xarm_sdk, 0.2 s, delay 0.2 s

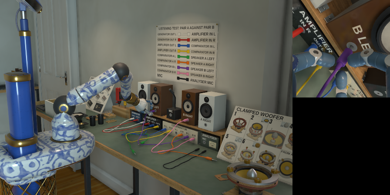R 718 82 138, 83 0 -55, 28 -87 42, 22, tips 0 -19 132, 17 9 133, -17 10 133. Base. Camera -594 -1432 642, 63 75 -20, 77 -64 0
arm.set_servo_cartesian([717.6, 82.0, 137.8, 143.1, -46.2, 46.4])
arm.set_gripper_position(134)
arm.move_thumb(0.0, -19.0, 132.5)
arm.move_index(16.6, 9.2, 132.7)
arm.move_middle(-16.8, 9.8, 133.0)
base.move(0.0, 0.0, 0.0)

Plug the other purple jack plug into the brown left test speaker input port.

arm.set_gripper_position(39)
arm.move_thumb(0.0, -11.2, 132.4)
arm.move_index(9.3, 5.3, 132.8)
arm.move_middle(-9.2, 5.7, 132.2)
